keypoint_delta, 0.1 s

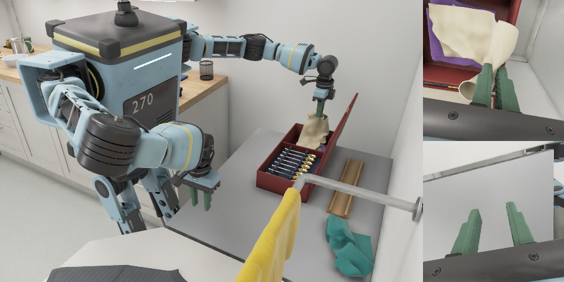R -47 649 738, 1 100 -1, -86 1 51, 34. L 442 596 1230, -1 100 0, 56 0 83, 7. Base. Camera 750, -1 50 86, 100 2 0

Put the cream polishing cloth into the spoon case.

R500500500 L501509502497500496503500503 B500500500
